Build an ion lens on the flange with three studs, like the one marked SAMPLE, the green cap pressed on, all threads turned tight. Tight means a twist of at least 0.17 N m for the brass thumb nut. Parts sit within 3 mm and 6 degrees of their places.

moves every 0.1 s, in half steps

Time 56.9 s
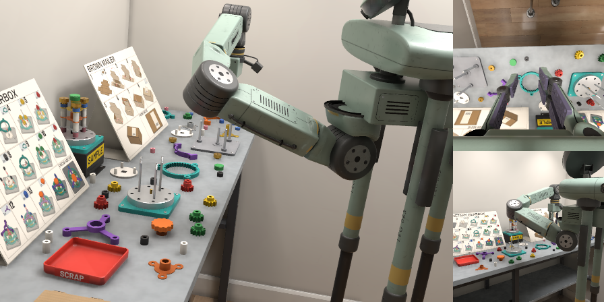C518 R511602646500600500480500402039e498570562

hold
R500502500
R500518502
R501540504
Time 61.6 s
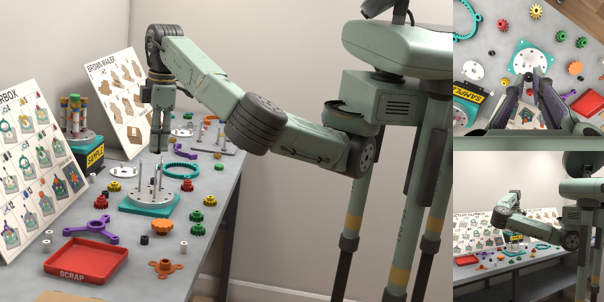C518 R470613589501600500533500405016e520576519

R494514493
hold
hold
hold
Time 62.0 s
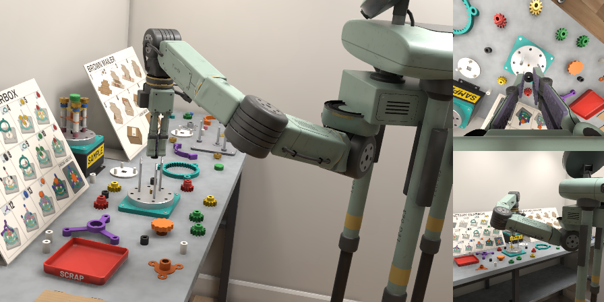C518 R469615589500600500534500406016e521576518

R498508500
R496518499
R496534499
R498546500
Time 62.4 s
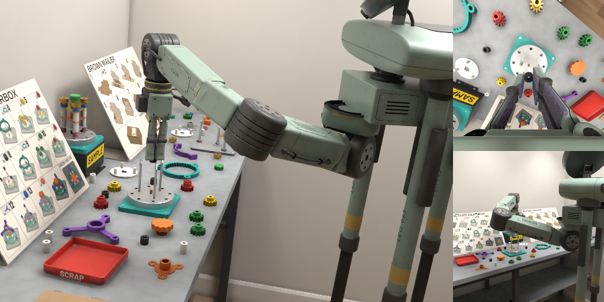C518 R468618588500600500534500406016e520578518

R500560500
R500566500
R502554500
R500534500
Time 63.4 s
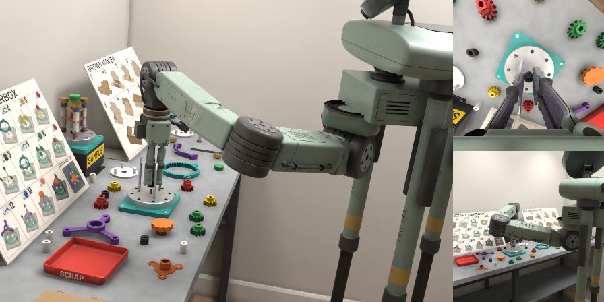C518 R468633589500600500534500406016e520586516

R500506500
R500508500
R500506500
R500506500
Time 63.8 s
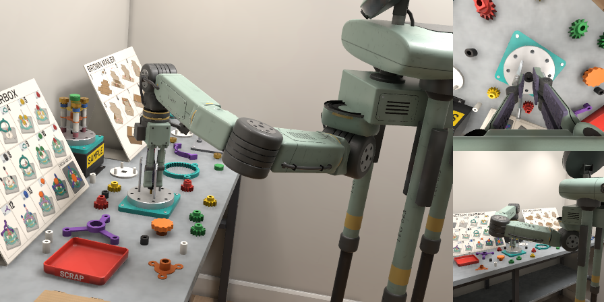C518 R468634589500600500534500406016e520586516

R500506500
R500508498
R500508500
hold
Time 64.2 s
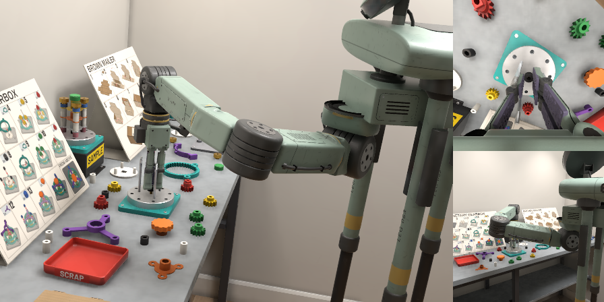C518 R468636588500600500534500406016e520587515

hold
hold
R498504500502500500500
R498510500502500500510
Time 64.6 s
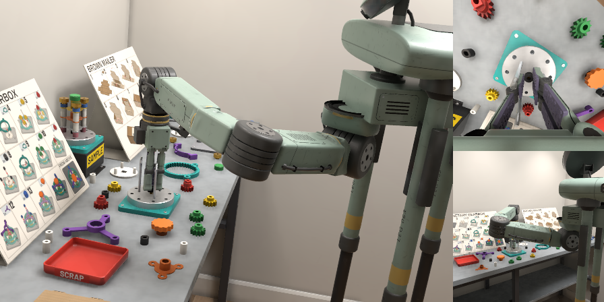C518 R468637588500600500534500406016e520587515

R498510500500500500507
hold
hold
hold
hold
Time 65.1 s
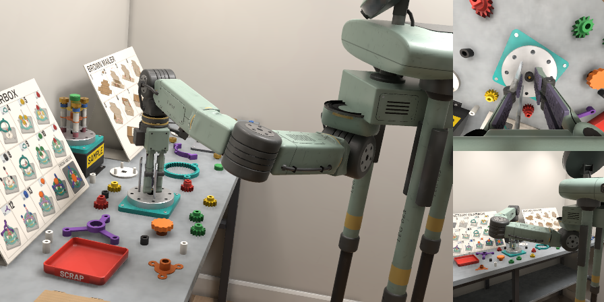C518 R468638588500600500534500406023e520588515

R500482500
R502460500
R500434500
R500414500
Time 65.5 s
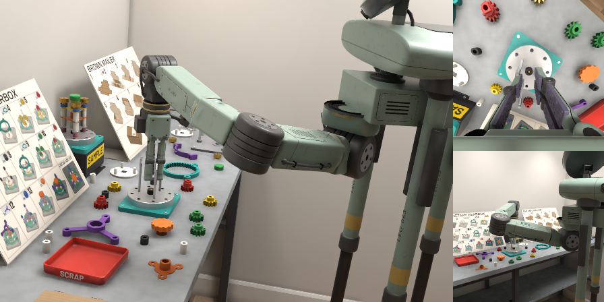C518 R468630588500600500534500406023e520584516

R500404500
R501400496
R503410487500496500500
R502424475500490500503
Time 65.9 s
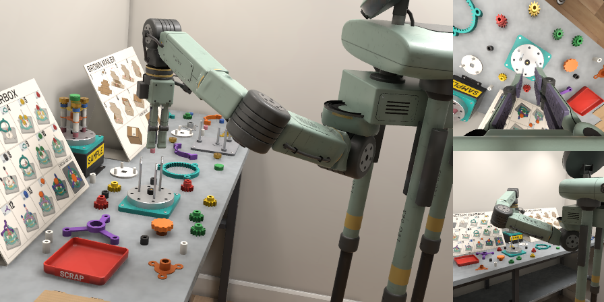C518 R469607586500600500536500407023e521574519

R505460458500486500500
R508494447500486500500
R508528445500484500500
R507548449500484500500e539512464
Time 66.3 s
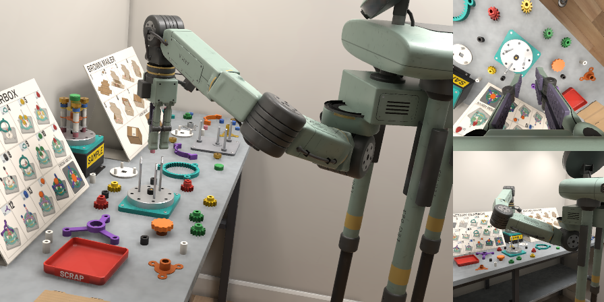C518 R470608576500600500547500411026e528573513

R504546464500488500500e535498475
R502530483500494500500e522490489
R501516496e511492495
hold
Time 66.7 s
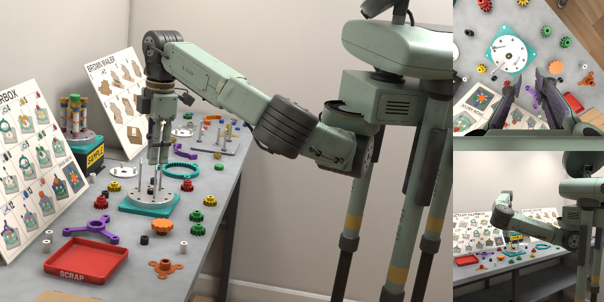C518 R471613572500600500550500413026e533573510

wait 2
B500499499
B501495495
B503489490
B504483485
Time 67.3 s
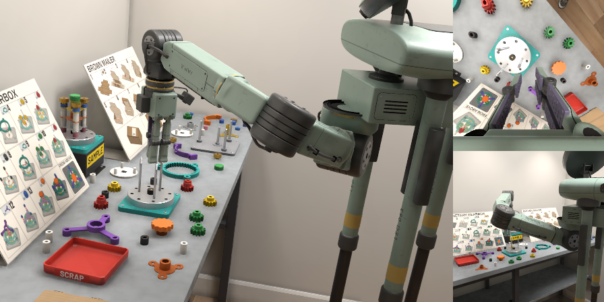C518 R470613576500600501549501413026e531573513

B505477481
B505472477
B506468473
B507465469
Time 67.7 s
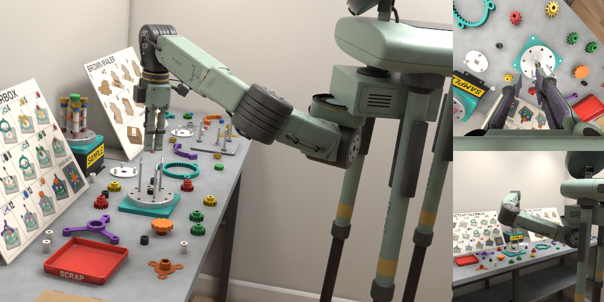C518 R465613599500600500543501410026e522573532

B508462467
B508460465
B508459464
B508457463
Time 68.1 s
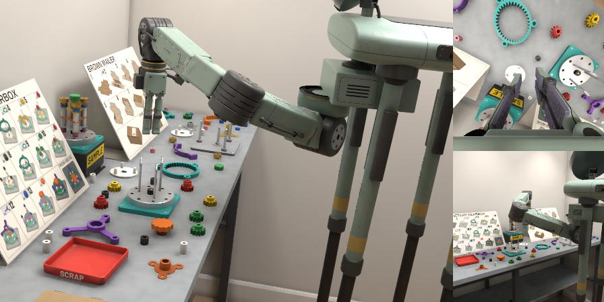C518 R461613633500600500533500406026e511573560

B508458464
B508459464
B508461466
B508463468
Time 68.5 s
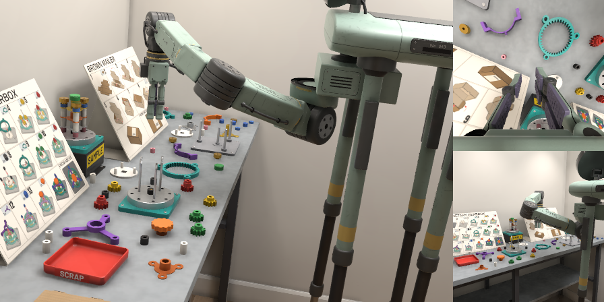C518 R461613669500600500523500403026e502572591

B507466470
B506470474
B505475478
B504481483
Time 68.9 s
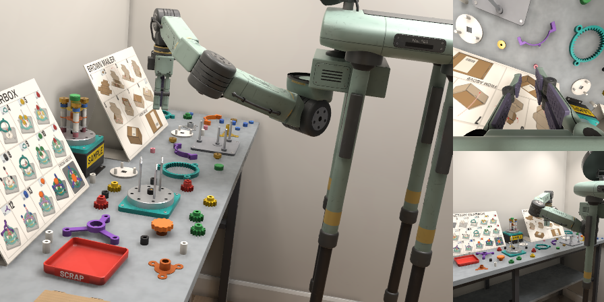C518 R463613695500600500515500401026e498572614

B503486487
B502492493
hold
hold
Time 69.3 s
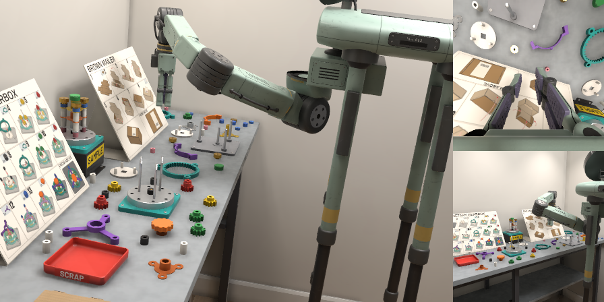C518 R464613703500600500512500401026e497572622

hold
hold
R497518488500496500500
R494540473500490500500
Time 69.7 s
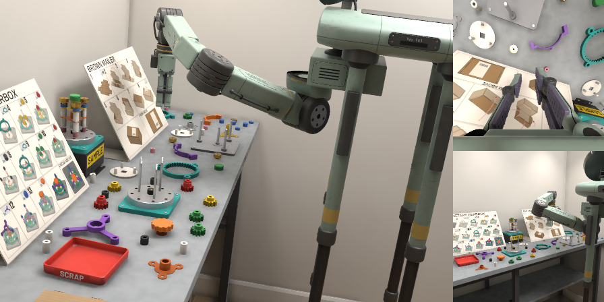C518 R464614703500600500513500401026e498573620

R487564452500486500500
R482580439500486500500
R484584440500486500500
R487582452500486500500
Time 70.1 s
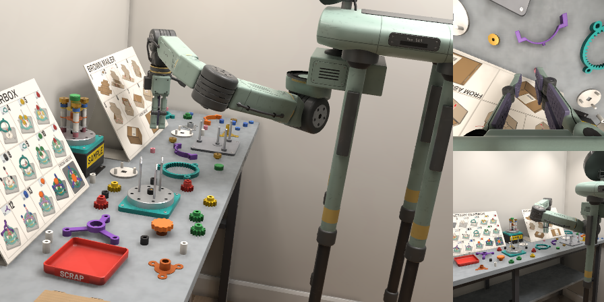C518 R461630691500600500524500403026e502582611

R493566471500488500500
R497544488500492500500
R500522498
hold
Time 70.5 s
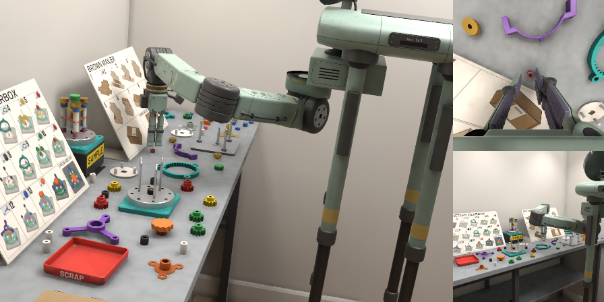C518 R460641687500600501530501405026e503587608

hold
hold
R501512498
R501524498
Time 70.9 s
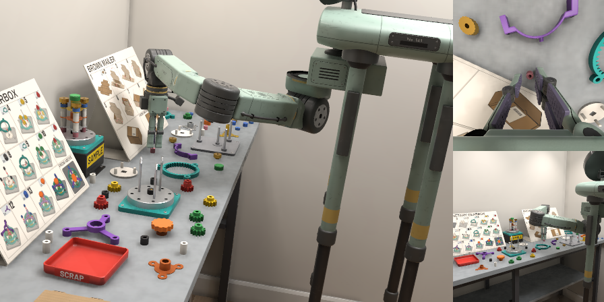C518 R460642687500600500530500405026e503587607

R501526498
R500520500500500500483
R500512500
R500506500
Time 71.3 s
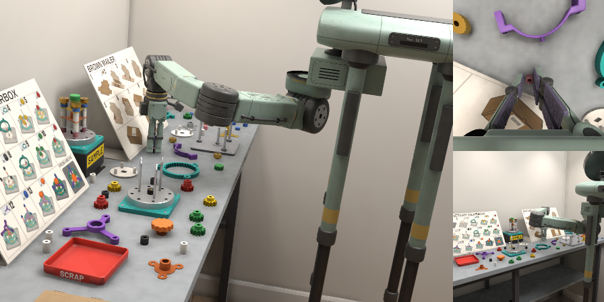C518 R460646687500600500530500404014e503589607

hold
hold
R500480500
R500458498
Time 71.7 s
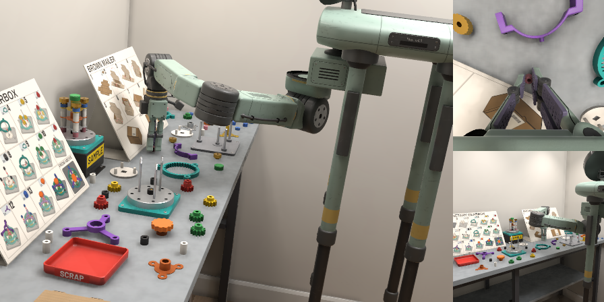C518 R460644686500600500530500404012e503589607

R500434492500492500500
R502420481500484500500
R506420454500478500500
R512434425500474498500
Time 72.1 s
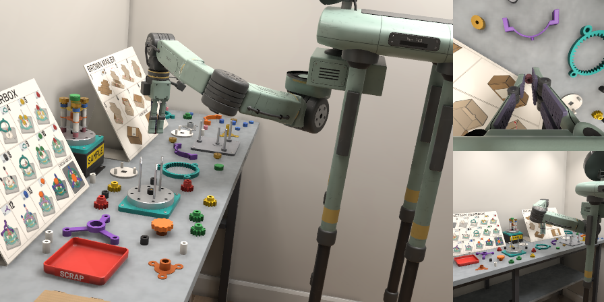C518 R461628679500600500541501409012e508581605

R513448407500472498500
R514460402500474500500
R515468396500472500500
R515474394500472498500
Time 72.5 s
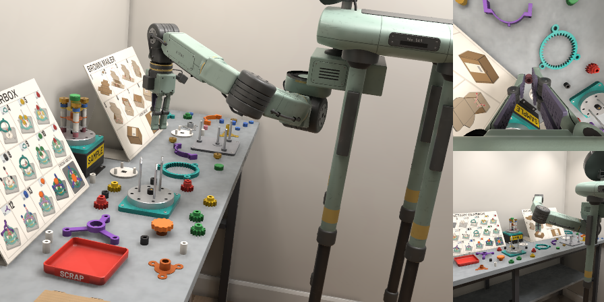C518 R464619658500600501559501419012e523578594

R515480394498472499500
R515484394498474499500e577478470
R515484394498474500500e583462479
R515486394500474500500e576478481
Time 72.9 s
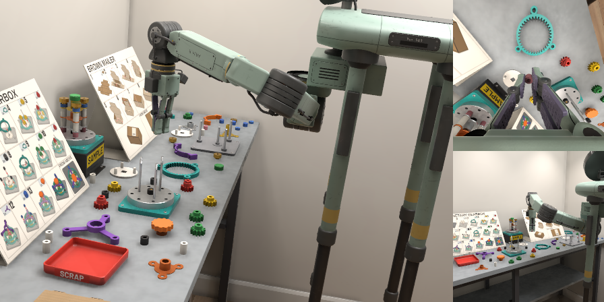C518 R467616635500600500574500433012e539574587

R515488394500474500500
R514490392500472500500
R515492396498472499500
R515496396498474499500
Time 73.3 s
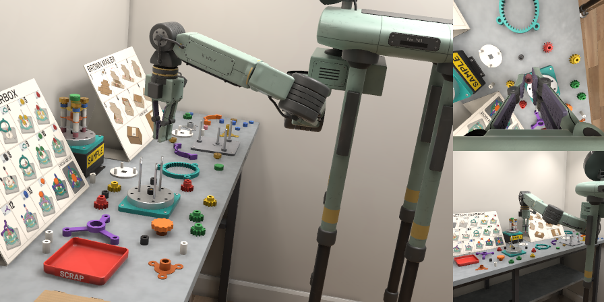C518 R470614612500600501586500449012e552575584

R514500400498474500500
R513504413498474500500
R508510439498480500500
R504512464500488500500
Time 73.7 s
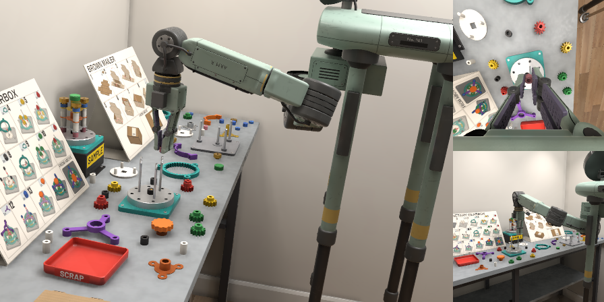C518 R473615595500600501593500464012e559576582

R501508485
hold
R500500500498500500500
R500500500
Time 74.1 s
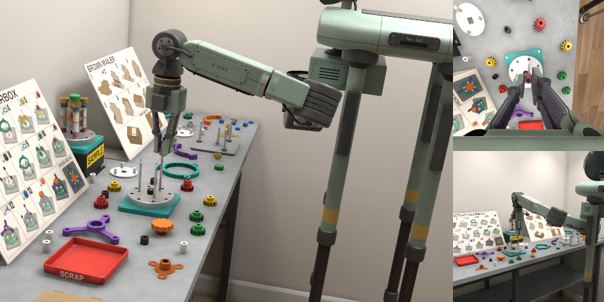C518 R473616594500600500594500466012e560577582

R500502500
R500506500
R500510498
R500514498
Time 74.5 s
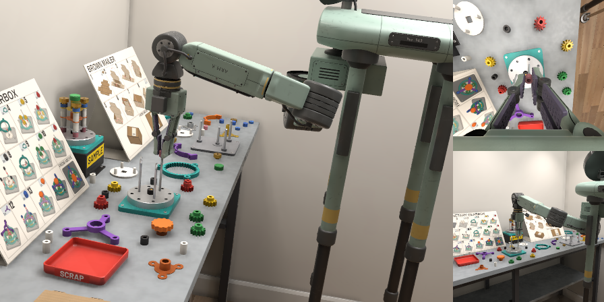C518 R473617594500600500594500466012e560578582

R500522500
R500542502
R500562500
R498574500
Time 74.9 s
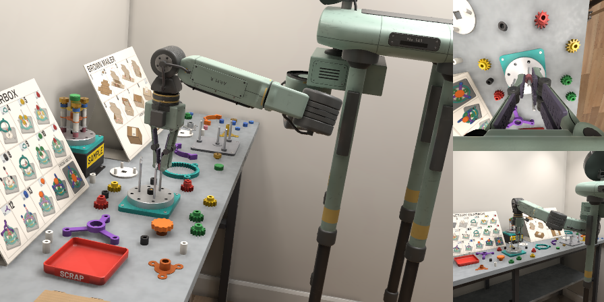C518 R473627594500600500594500465012e560582581

R500576500
R500560500
R500542500500500500510
R500522500500500500507
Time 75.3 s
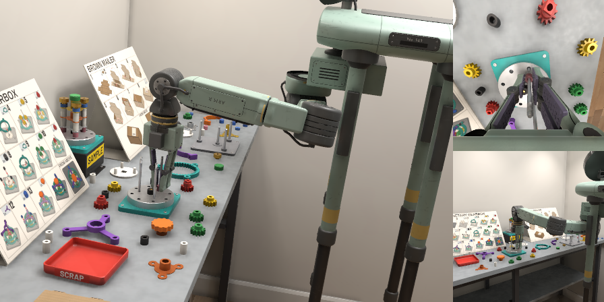C518 R473638594500600500594500465014e561588579

hold
R500500500
hold
R500500500
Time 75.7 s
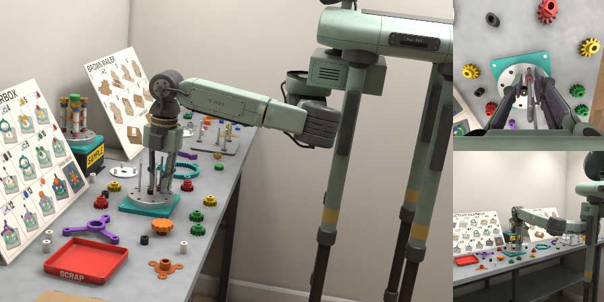C518 R473639594500600500594500466021e561589579

hold
hold
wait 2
R500478500
R500454500
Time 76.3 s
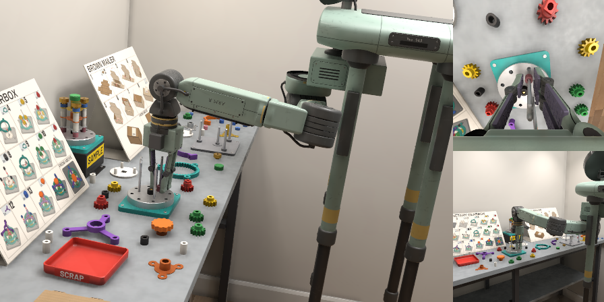C518 R473638594500600500594500466019e561588579

R500424500
R500404500
R500400500
R501410504
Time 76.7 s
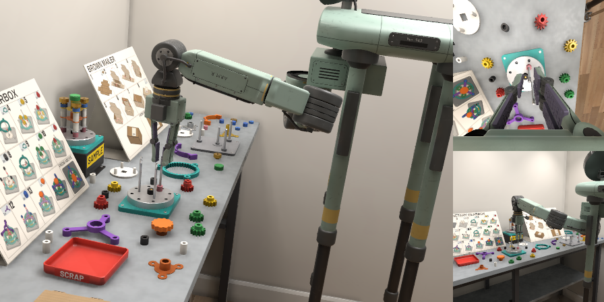C518 R473619594500600500594500466019e560579581

R503434520e493458514
R505452540500500500506
R510472572
R514482597500498500500
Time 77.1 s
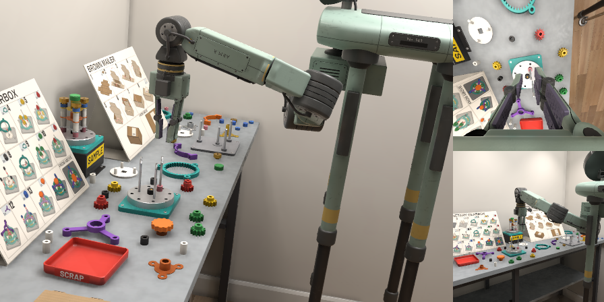C518 R474608603500600500594500466025e559572584

R517490611
R518496613
R518504613
R518506613501498498500e461494509
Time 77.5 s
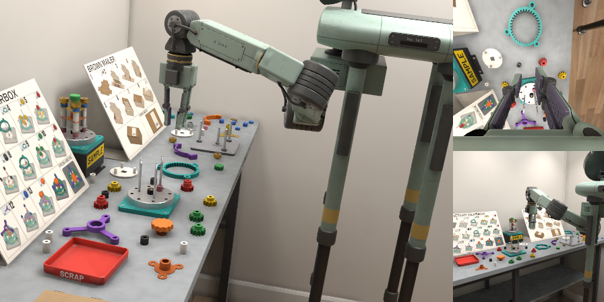C518 R478606623499600499594500466025e556567586

R518506613e450504507
R515508611
R516510613e440498518
R518510615502498500500e431504520
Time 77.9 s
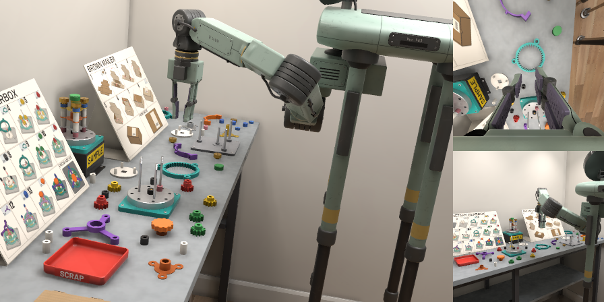C518 R482608651500600499594499467025e544566589

R518512615e431494528
R515512611e433480538
R518512613e418496544
R515514611502498501500e413504549
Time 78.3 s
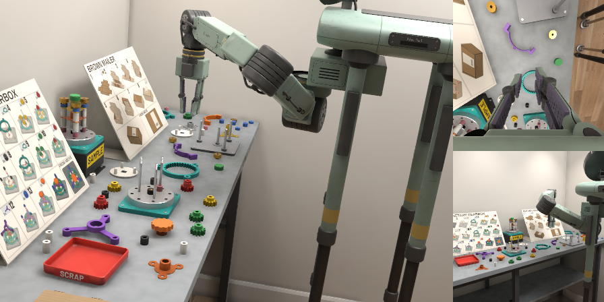C518 R486610675501600499595499468025e528564597

R515516609e406514556
R518516613e407508571
R518518615e405516579
R515518611e419506586
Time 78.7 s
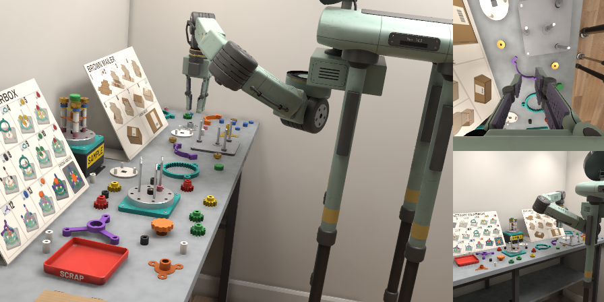C518 R489614696500600500595500469025e508566612

R515520611502498500500e423510594
R517522609e428516599
R517524611e439510602
R516524607e448516604
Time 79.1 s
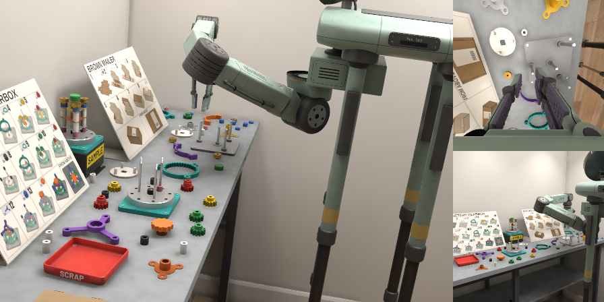C518 R493619723501600500595499470025e493568634

R515526609e451526610
R515532607502498501500e463522607
R514536606
R515540601
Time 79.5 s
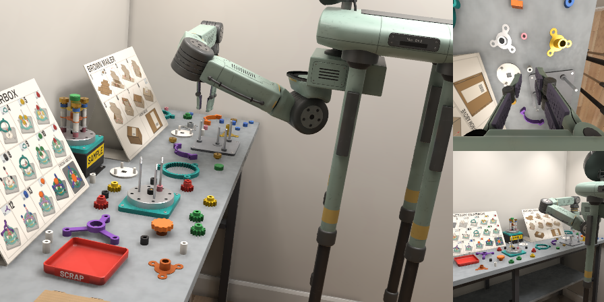C518 R497625747500600500596500471025e485572658

R513550591
R509556574
R504548546502498500500
R501536520
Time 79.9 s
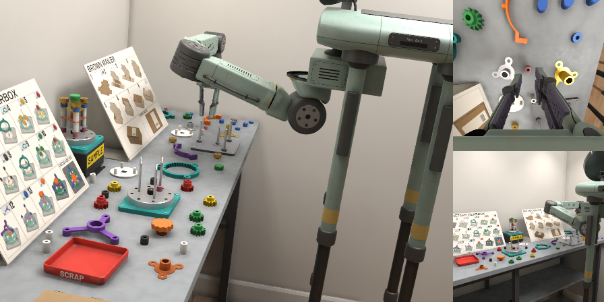C518 R499635762500600500596499471025e483576674

R497520507
hold
hold
R500500498
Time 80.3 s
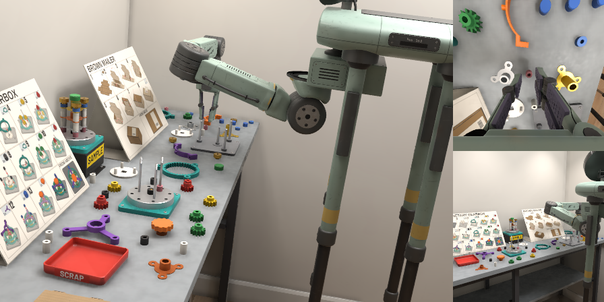C518 R499639763501600500596500471025e482577674

R500504498
R500518498
R499532496
R499536496
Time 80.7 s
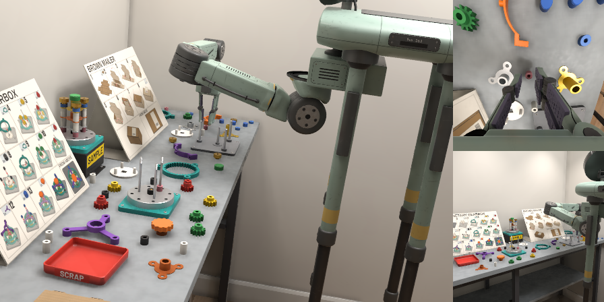C518 R499641763501600500596500471025e482579674

R500528498500500502484
R500516500
R500508500
hold
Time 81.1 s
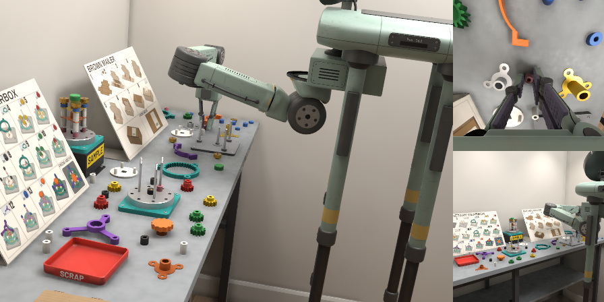C518 R499646763500600500596500471014e481580674

hold
hold
hold
R500478500
R500454500
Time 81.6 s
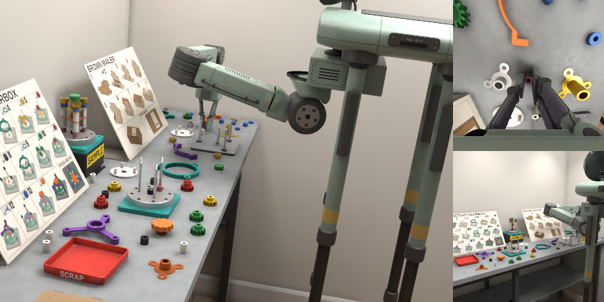C518 R499646763500600500596500471013e482579674

R498432490
R497422476
R492424446498498499500
R487436419
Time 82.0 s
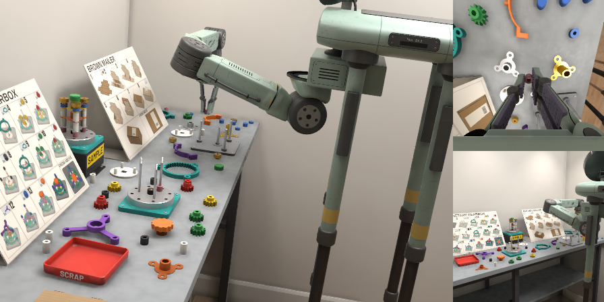C518 R498629757500600500596500472013e484572668

R484452403500498498500
R484462393
R483472389498498500500
R483478389
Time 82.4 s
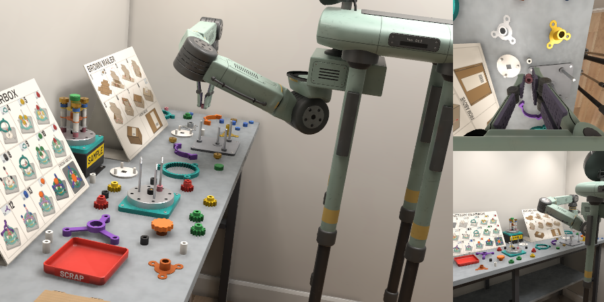C518 R495620735500600501596501473013e488570645

R483480389498498499500
R482484387498498499500
R481488390
R481488390498498499500
